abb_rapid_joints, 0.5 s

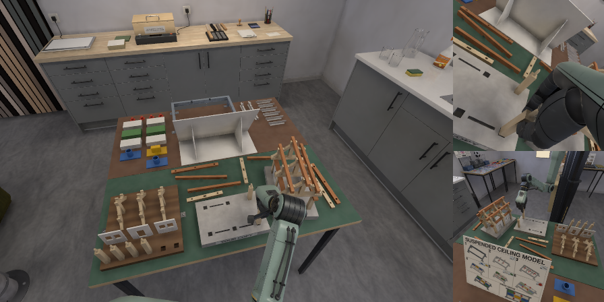R joints -24 3 119 17 -87 -23, 484 260 111, 1 2 -100, 63 78 2, 3, tips 20 39 148, 22 69 150, 8 54 76, -14 51 67. Torso joints 751. Base. Head 44 45. Camera 88 57 863, 50 49 -71, 70 -71 0
MoveAbsJ [-23.6,3.0,118.6,16.7,-86.9,-23.4], vmax, fine, tool0;
g_MoveTo 3.0;
Set_thumb [19.5,39.3,148.2];
Set_index [21.6,68.8,149.8];
Set_middle [8.4,53.9,75.7];
Set_ring [-13.6,51.3,66.9];
Set_torso [750.8];
Set_base [0.0,0.0,0.0];
Set_head [44.4,45.4];

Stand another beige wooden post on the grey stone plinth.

MoveAbsJ [-23.8,2.6,116.7,16.3,-84.8,-23.6], vmax, fine, tool0;
g_MoveTo 0.0;
Set_thumb [21.2,53.5,143.5];
Set_index [23.6,55.2,144.9];
Set_middle [8.3,53.9,76.2];
Set_ring [-13.6,50.5,67.5];
